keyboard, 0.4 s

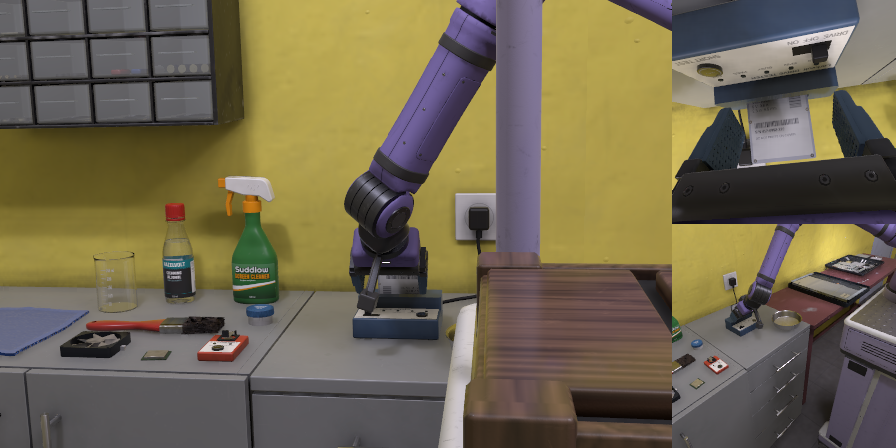R 75 330 1338, 12 74 67, -99 0 17, 86. Camera 413, -1 18 98, 100 3 0

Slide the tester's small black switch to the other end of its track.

> a47 f10 s6 k7 j1 x52
